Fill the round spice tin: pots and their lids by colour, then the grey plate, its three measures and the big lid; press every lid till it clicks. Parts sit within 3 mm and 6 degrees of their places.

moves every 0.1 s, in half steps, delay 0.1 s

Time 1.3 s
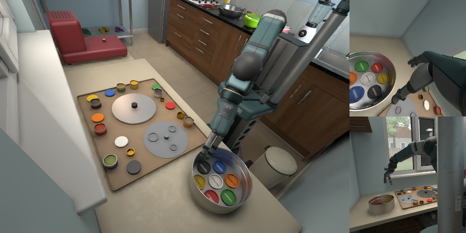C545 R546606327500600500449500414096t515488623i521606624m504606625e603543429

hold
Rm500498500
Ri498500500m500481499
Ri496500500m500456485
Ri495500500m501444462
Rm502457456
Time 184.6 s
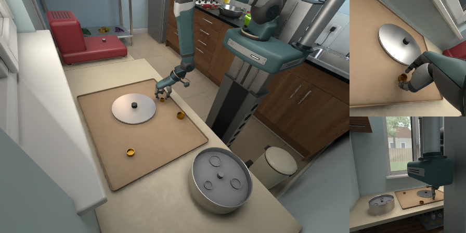C545 R504654432500600500401500490017t515524624i515570625m506543574e517514438

hold
hold
hold
Rt500504500i500495500
hold
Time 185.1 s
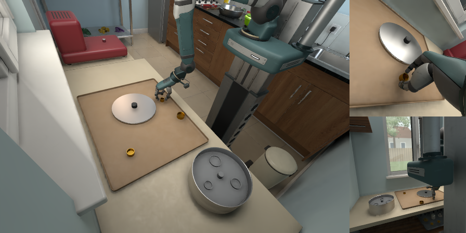C545 R504655432500600500401500489017t515524624i515570625m506543574e517516437

R500498500i500495500
Rt500503500i500495500
Rt500503500i500495500
Rt500499500i500499500
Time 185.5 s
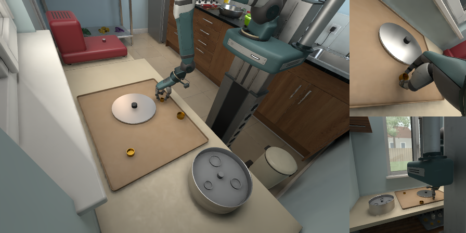C545 R504655432500600500401500489012t515528624i515566625m506543574e517515437

Rt501504499i501495498m500500499
R503498497500498500500t501510498i502491497m500500497
R511484472500490500500t501513496i502488496
R523468440500480500500m500500497
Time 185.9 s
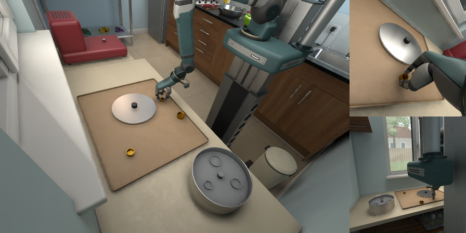C545 R504655432500600500401500489011t515528624i515563625m506543574e517515437

R532464413500472500500t501513497i501488497m500500497
R539468398500468500500m500500497
R540472391500466500500t501512497m500500497
R542476388498466501500i502488496m500500497
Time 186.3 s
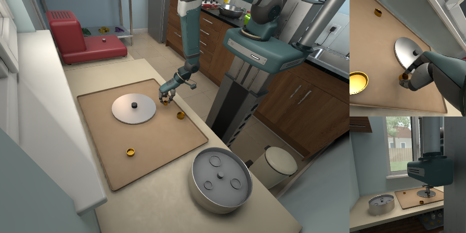C545 R509648417500600501404500472009t516529624i515563625m506544569e521509424

R543476386497466499500
R545476385499466498500m500500497
R543474386499466498500
R543476388500468500500m500500497
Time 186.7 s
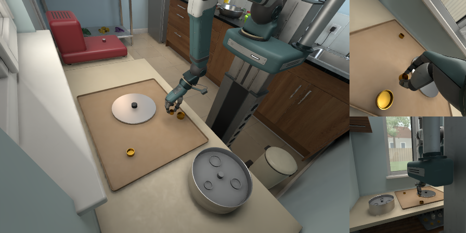C545 R518643395500600500414500450009t516529624i515563625m506544566e531503407

R545476387498468501500
R545476387498470501500
R543474388499472498500m500501499
R543474388499472498500
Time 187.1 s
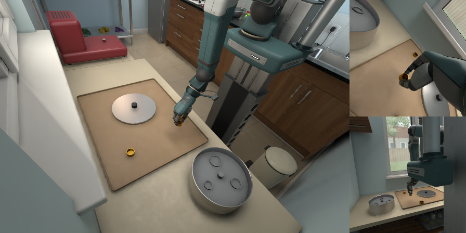C545 R526638373500600500427500431009t516529624i515563625m506544563e543498394

R545474387500474500500
R546476389498476501500
R544476390498478501500
R544476390500478500500
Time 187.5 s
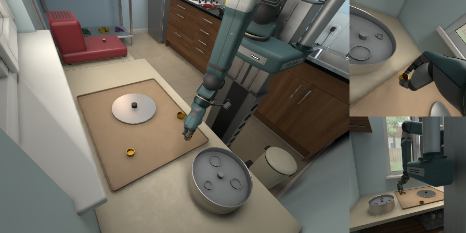C545 R534633350500600500442500419009t516529624i515563625m507545563e555493386

R544476390500480500500
R546476389500480500500
R547480391500482500500
R544488394500484500500
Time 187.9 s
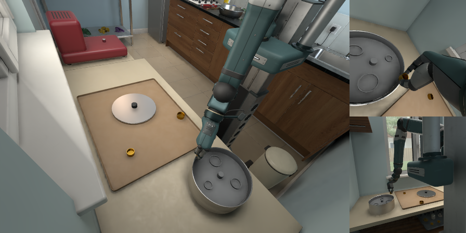C545 R543629327500600500454501411009t516529624i515563625m507545563e565493380

R534510415497488499500
R524528440498492501500
R514526469
hold
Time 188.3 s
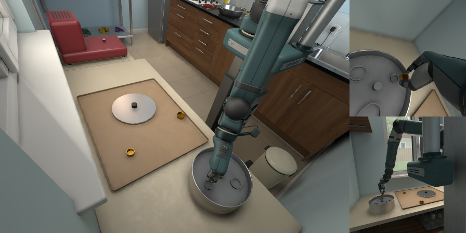C545 R549630310500600500463500407009t516529624i515563625m507545563e571498374

hold
hold
R500522500
R500542500497502499500
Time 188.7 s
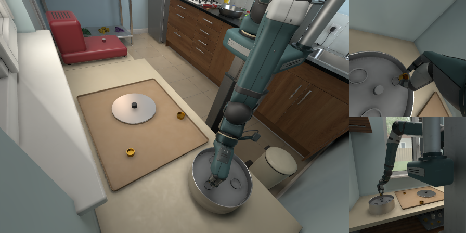C545 R550631308500600500464500407009t516529624i515563625m507545563e571500374

R500546500
R500534500
R501524502
R498516501
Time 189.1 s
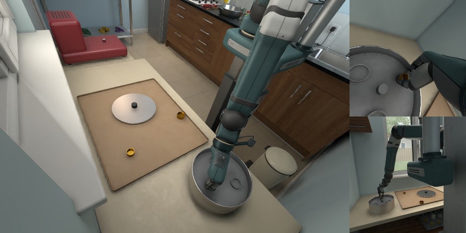C545 R550639308501600499463500407009t516529624i515563625m506545563e570507371

R498510501
hold
hold
R500500500t500506499i501494499
